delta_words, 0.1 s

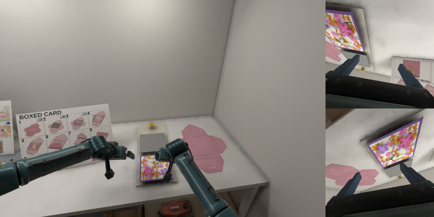R 37 542 500, -4 82 56, -100 -8 5, 110. L -196 541 511, 11 82 56, -99 9 5, 110. Base. Head 2 29. Camera 647, 0 49 87, 100 0 0

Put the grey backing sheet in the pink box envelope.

R down 1 away 1 tipaway 0 L away 1 tipaway 0 B542476519
